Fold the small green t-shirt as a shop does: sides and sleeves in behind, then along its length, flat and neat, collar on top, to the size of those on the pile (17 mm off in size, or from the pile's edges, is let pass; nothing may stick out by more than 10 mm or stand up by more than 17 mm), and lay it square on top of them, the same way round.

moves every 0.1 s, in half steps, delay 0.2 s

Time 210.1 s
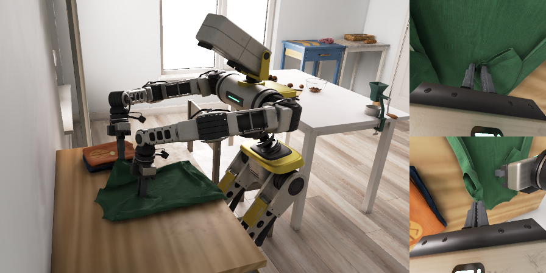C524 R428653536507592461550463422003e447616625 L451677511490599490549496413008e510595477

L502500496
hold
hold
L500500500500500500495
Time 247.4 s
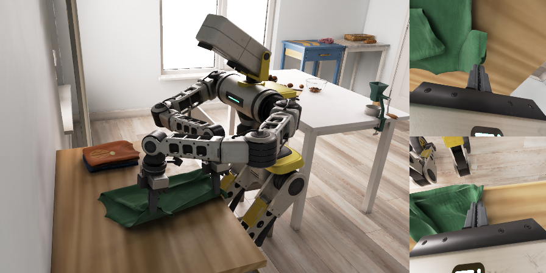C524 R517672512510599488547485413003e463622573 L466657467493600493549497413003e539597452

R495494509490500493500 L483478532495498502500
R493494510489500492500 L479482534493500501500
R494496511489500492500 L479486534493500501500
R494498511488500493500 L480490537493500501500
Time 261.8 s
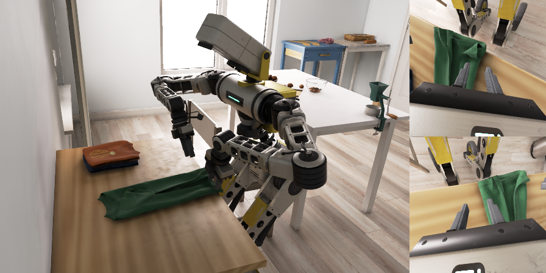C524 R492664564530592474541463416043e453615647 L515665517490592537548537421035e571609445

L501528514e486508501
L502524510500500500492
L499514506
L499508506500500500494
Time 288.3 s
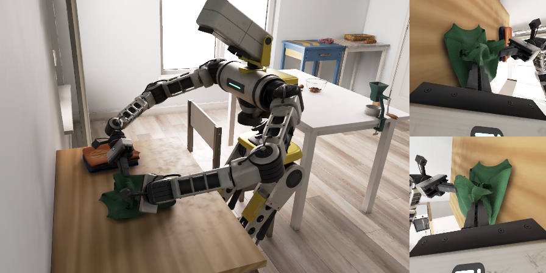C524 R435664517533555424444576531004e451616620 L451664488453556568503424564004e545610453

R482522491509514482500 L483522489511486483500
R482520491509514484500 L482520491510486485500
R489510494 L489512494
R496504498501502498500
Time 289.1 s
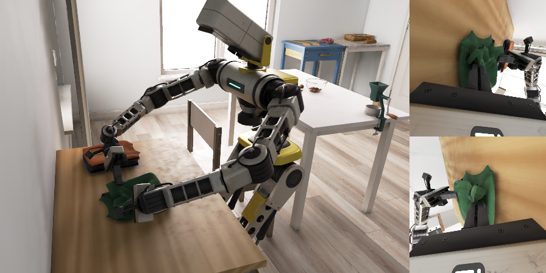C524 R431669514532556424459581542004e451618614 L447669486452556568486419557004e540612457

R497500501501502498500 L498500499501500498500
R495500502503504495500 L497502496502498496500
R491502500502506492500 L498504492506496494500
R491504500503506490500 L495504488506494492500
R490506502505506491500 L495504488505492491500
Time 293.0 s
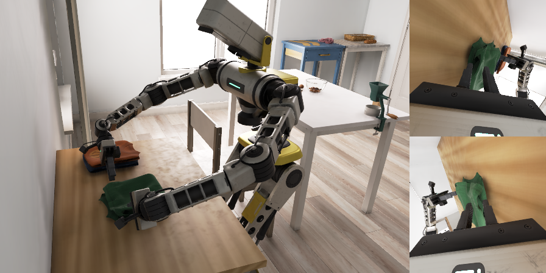C524 R423665523532556424472583549024e450615617 L450665474452555568474417549024e541610455

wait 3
R502500501
R504500502 L504500502 B502500500
R509500505 L509500505 B505500500
R512500507 L512502507 B507500500
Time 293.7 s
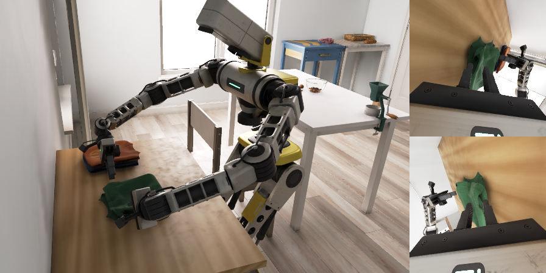C524 R423665523532556424472583548024e450615618 L450665474452555568474417549024e541610455

R516500509 L516502509e517490489 B509500500
R518500512 L519500510 B510500500
R521502511 L521498511 B512500500
R523500512 L523500512 B513500500
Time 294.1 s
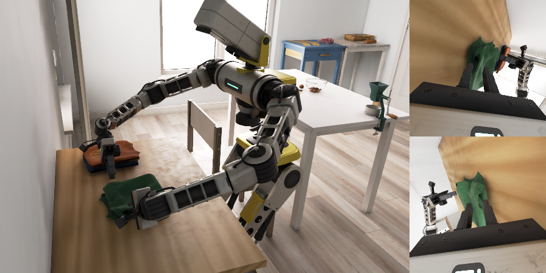C524 R423665523532556424472583548024e447615621 L450665474452555568474417549024e542608451

R525500513 L525502513 B515500500
R526500514 L526502514 B515500500
R526500514 L526500514 B515500500
R526500514 L528500515 B515500500
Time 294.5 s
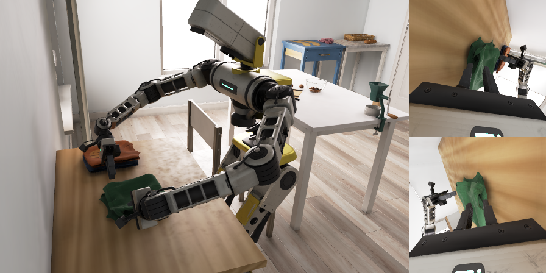C524 R423665523532556424472583549024e442615624 L450665474452555568474417549024e542608445

R526500514 L526500514 B515500500
R525500513 L525500513 B514500500
R523500512 L523500512 B513500500
R521500511 L521500511 B512500500
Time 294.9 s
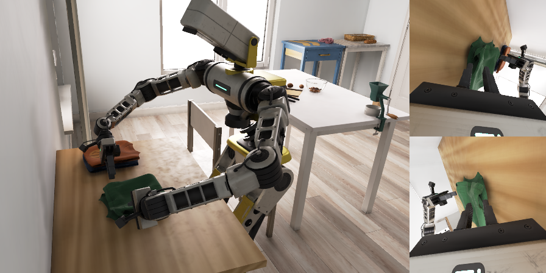C524 R423665523532556424472583549024e437614626 L450665474452555568474417549024e542606441

R518500509 L518500509 B510500500
R514500508 L515500506 B508500500
R511500506 L511500506 B506500500
R505500503 L507500504 B504500500
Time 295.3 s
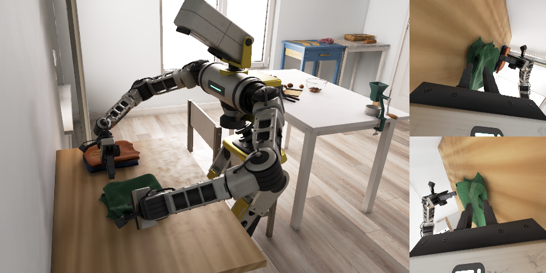C524 R423665523532556424472583549024e434614628 L450665474452555568474417549024e542606438

hold
R502500501
hold
hold
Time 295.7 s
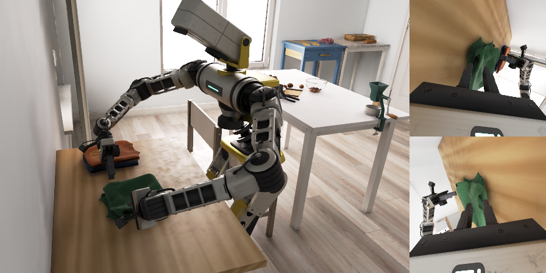C524 R422665523532556424472583549024e433614628 L450665474452555568474417549024e542606437

hold
R498494495509498505503 L495496502491502495503
R496488491517494511508 L492490502482504491507
R497486489522492514500 L489488503478504486500
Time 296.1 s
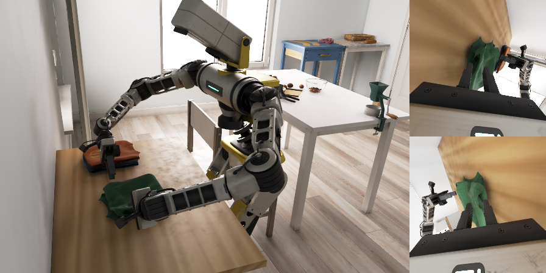C524 R422665523532558425470581551028e433613627 L449665474453558567473419552027e541605437

R497488489524492515505 L489490503476504485504
R495490488525492516500 L488492505475504484500
R496492491527492517505 L489494503473504483505
R496492491527492517500 L488494505473504483500
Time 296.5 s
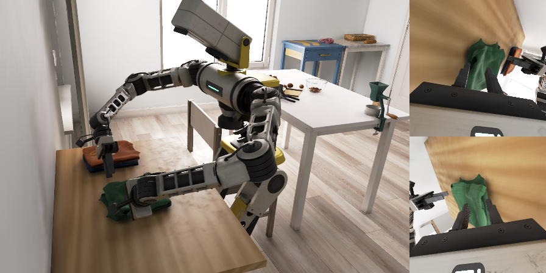C524 R422662520529574439458567561037e428604620 L447663475462573556467432566035e535597437

R497494489529492518506 L488496505473506483505
R497498489529492518500 L491498504471506482500
R498498490531492519506 L491498504468506483505
R500498491531492519500 L493498505468506483500
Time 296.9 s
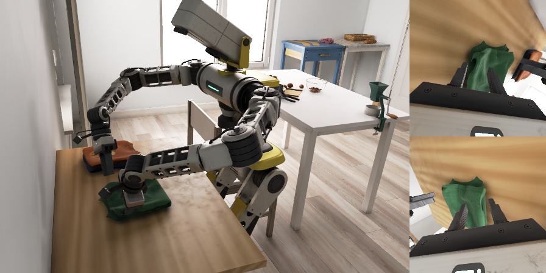C524 R421661518521588458447546571048e426596609 L445662476475588540462453580045e524589439

R502500492529492518500 L494500506471504482500
R502508492522494514500 L494506506478502486500
R504516493516494509500 L494514506486502492500
R503528495512496507500 L497526505489502494500
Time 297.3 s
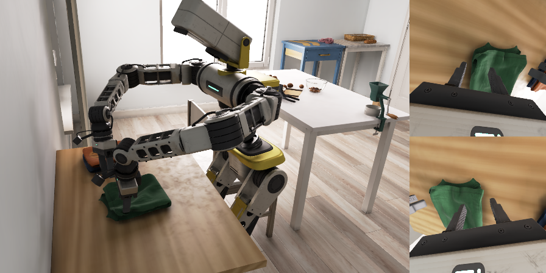C524 R421661516511597479438523575054e426591597 L443662477487597521461476589050e514583445

R506536494510496507500 L499532506489502494500e472500519
R503536495508498506500 L496532507491502495500
R503532495505498503500 L495528504493502496500
R503528495504498502500 L498528504
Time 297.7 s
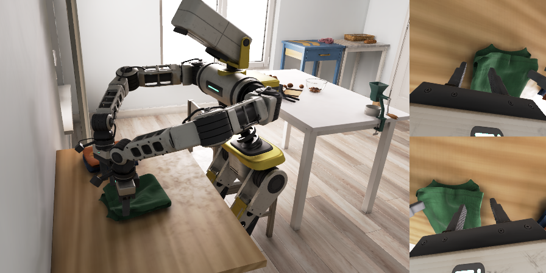C524 R422668515506599487435514575054e427593590 L442668478492599513461484591050e508583448

R502524496 L498524504
R502520496 L500520504500500500500
R503520499 L501520503
R500520500 L499518502
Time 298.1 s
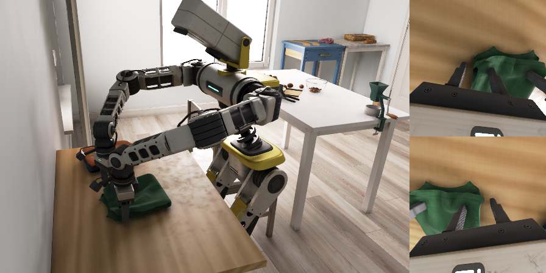C524 R422674514505599489434512574054e428595588 L442674479493599512461486591050e506586450

R500516500 L497516501
R501510498 L500510500
L500504500
hold
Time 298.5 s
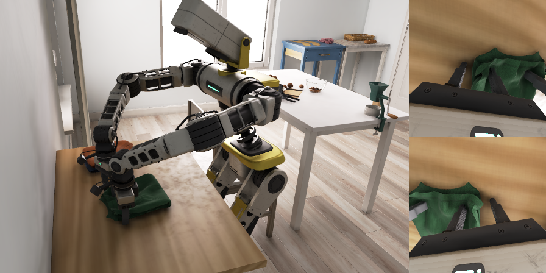C524 R422677514505599488434512574054e428597587 L442677480493599512461486591050e505588451

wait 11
R500502500500500500492 L500502500500500500493
R505502496499500497500 L497502505502500501500
R506502492496500495491 L495502509505500503492
R506504492496500495500 L495502509508500502500
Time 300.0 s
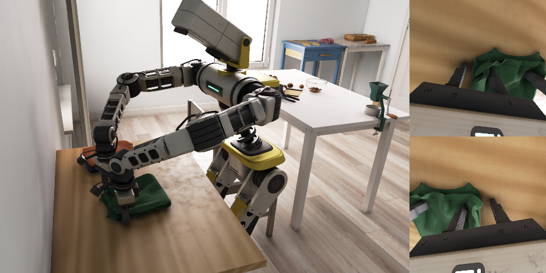C524 R423677513506599488434513574047e428598587 L442677480493599512462486591044e505588451

R506504494496500495490 L498502508508500502491
R508502493494500494490 L496502507507500504500
R505504496492500494493 L497502505509500505493
R506504494490500493500 L498502508513500505500
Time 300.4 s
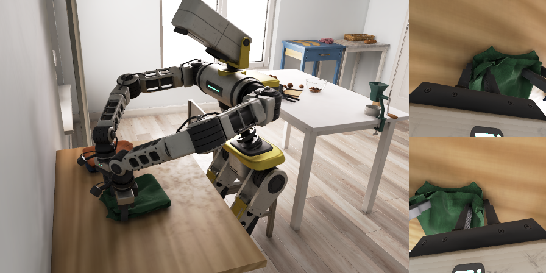C524 R424677512510598484435518574029e428599588 L441677482491598518462480590027e506590450

R506504494488500489491 L498502508515500506492
R508502493483498484500 L495502509520500509500
R506504494482498483493 L495502509524500511494
R505504496486500488500 L498502504517500507500
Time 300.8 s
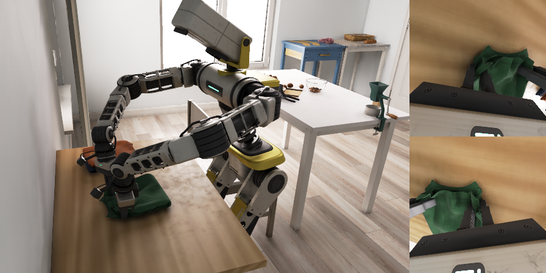C524 R425676510517596476436529571015e428602592 L440677483486595528463469588014e510593447

R504504497494500494500 L499504502
R503504499497500496500
L499502502
hold
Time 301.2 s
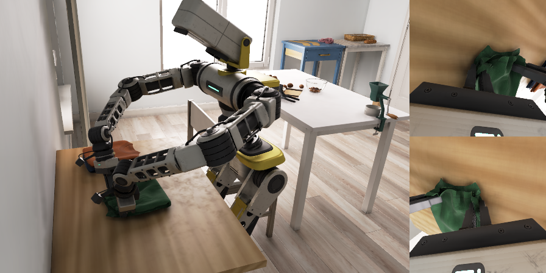C524 R426676509524592468438540568010e428604594 L440676484483591537464459584010e512595446

R500506500500500500495 L499502502500500500495
R500506500500500500495 L499502502500500500495
hold
hold
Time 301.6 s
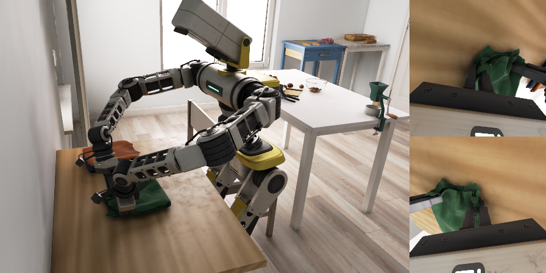C524 R426676509524591467439541568008e428604594 L440676484483591537464459584008e512595446

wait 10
R502498501496496500500 L500496500503506504500
R501490503492492498500 L502488501507510508500
R503484504487490495500 L504482502509512512500
R505478503483488493500 L504476500511512513500
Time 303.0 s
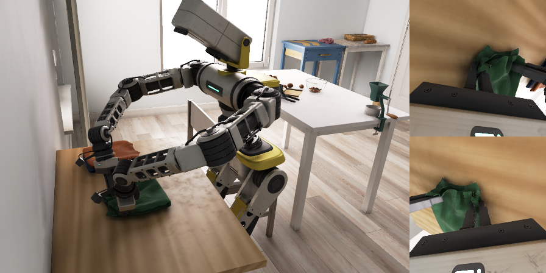C524 R426675510525591466438542566008e428605596 L440676484482591538467458585008e514596445

R503474504482486495500 L506474501513514514500
R503472504482486495500 L506474501515516515500
R502474505481488492500 L505474498515516515500
R504476505483488493500 L504476500513514514500
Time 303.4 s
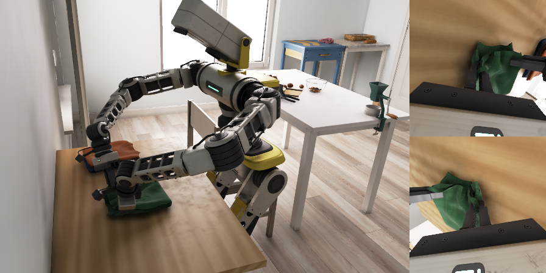C524 R427670510532585458434552554008e427606602 L441670484478585548480448583008e519598442

R503478504485488494500 L504480500509512512500
R501482503488490496500 L504484500509510509500
R499492502492496498500 L503490499
L500496500501502503500
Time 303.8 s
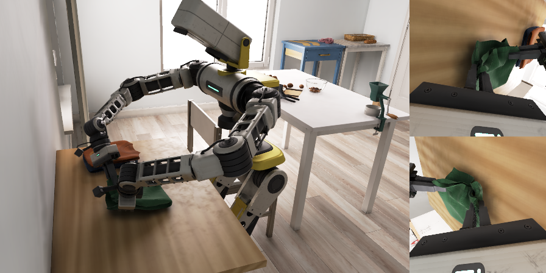C524 R427665511540578451432561541008e428608605 L442666484475578558494439579008e524600441

R502500501
hold
hold
hold
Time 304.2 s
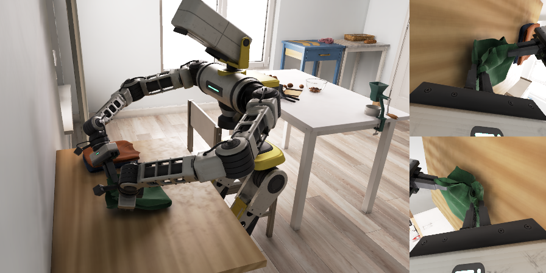C524 R428665511540576450432562539008e428608606 L442665484474577559497438579008e524600440

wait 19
R500498500
R504492502496496503500 L506494501502504505500
R509486505491492504500 L512486504502508510500
R513482505486492506500 L512482507501510514500
R512480507486492506500e500496525 L511480506502512517500
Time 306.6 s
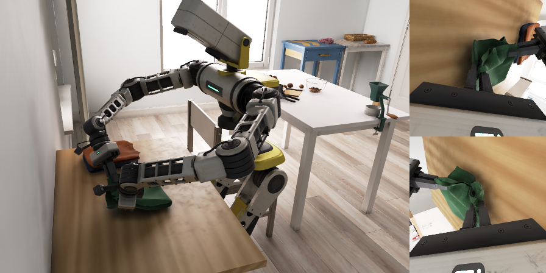C524 R428664512540576449431562537008e428608608 L443664485474576560500438578008e526600440

R512480507486490506500e500494525 L513480505502514517500
R512478507483490507500 L515478506502514517500
R513476509482488508500 L514474508503514520500
R513474509482488508500 L514474508503514520500
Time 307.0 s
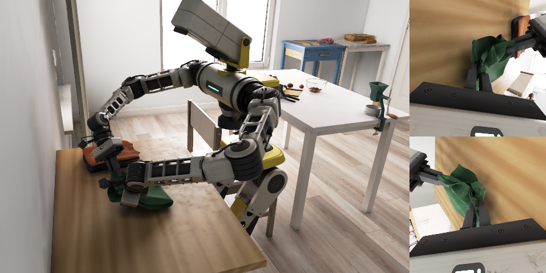C524 R431659513540572443426562525008e428607613 L446660486470572563514438577008e531600438

R513474509480488507500 L514474508503514520500
R515472510480488507500 L516472509502516522500
R515470510479486509500 L516468509501516523500
R515468510478486511500 L516468509501516523500
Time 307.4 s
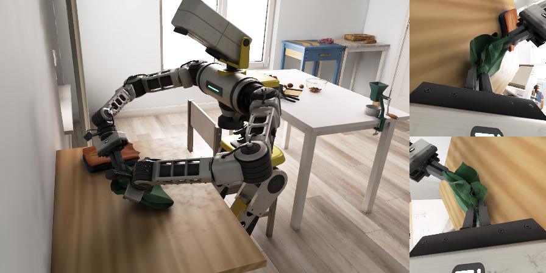C524 R434654515541566437420560510008e429608620 L449654488466565568532440574008e537601437

R516466513478488511500 L516468509501516523500
R516464513479488514500 L517464511500514525500
R517462514480488516500 L517460514497512528500
R517458514481490519500 L519458515495510527500
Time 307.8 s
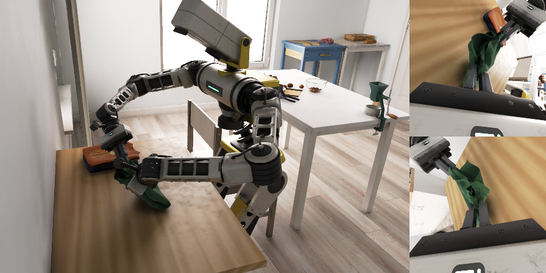C524 R437646517542558431415553493008e431608626 L453646490463559572551447568007e543601436

R518456517480490521500 L518456517494510528500e530484495
R516454517478490520500 L516456517494512528500
R514456521478488520500 L513456518494512528500
R510458519478488520500 L513458518494510528500
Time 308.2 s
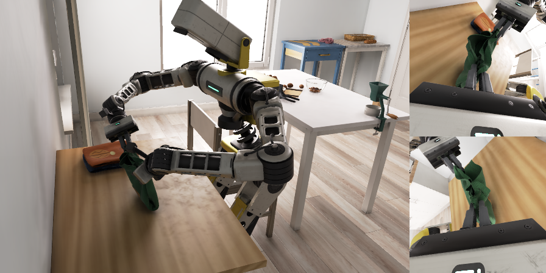C524 R441637521539553425410537479008e433607634 L456637493457553573566463566007e550598435

R506464519481490519500 L506462519494510528500
R499468520482492517500 L499468520496510525500
R489470524486496513500 L490470522497508519500
R480472528493500510500 L481472526496504512500
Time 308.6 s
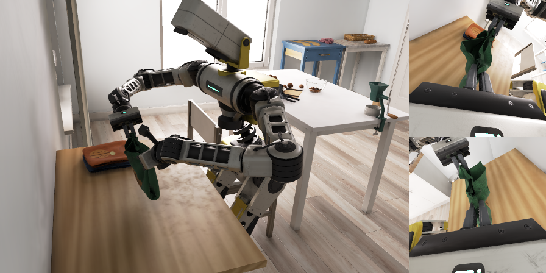C524 R443628525538547420407519467008e436606641 L458628497452547574577481561007e553598435

R471474532496502507500 L471474532498502508500
R462474536497502505500 L462474536498502508500
R455476542494504506500 L455476542496502507500
R451478544494504506500 L451478544496502507500
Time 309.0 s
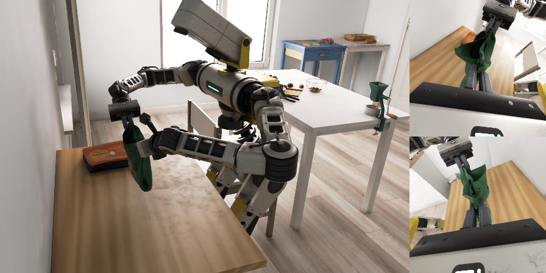C524 R438622531534545417406510467008e439603647 L453622504450544575580489559007e546597435

R448482547496502507500 L450480546496504507500
R448484547496502507500 L449484545498502508500
R449488545496502507500e515484522 L449488545498502508500e436490518
R452492542496502507500 L452492542496502507500e442488519
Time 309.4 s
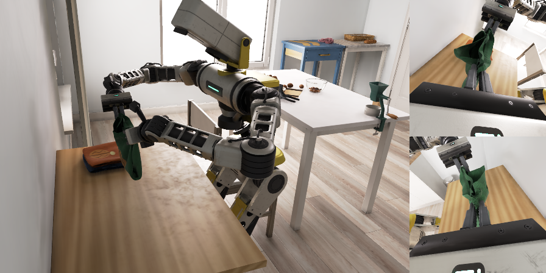C524 R427617541530543415405504469007e443600653 L442617514450543575582495558007e531596437

R455496542497504505500 L456496540497502505500e446488521
R457500538498504504500 L458498536498500504500e449492523
R458500536499504502500 L459500535498498504500
R458500536499504502500 L459500535
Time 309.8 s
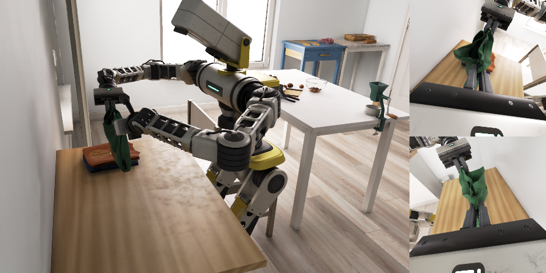C524 R417616551526542413404500471007e445598656 L432616523449542575583500556007e518594442

R458500536 L460500536499500502500
R460502536501502503500 L461502534
R461502534501504503500 L461502534498498504500
R461502534 L462500532
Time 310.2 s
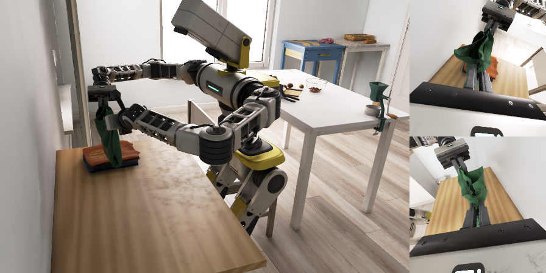C524 R407616559524542412404499473007e446598657 L423616531448542574582501557007e508594448

R462502532499502502500 L462500532
R462502529498504504500 L462502529499498502500
R463502530 L464504528
R466504529501502503500 L466504529
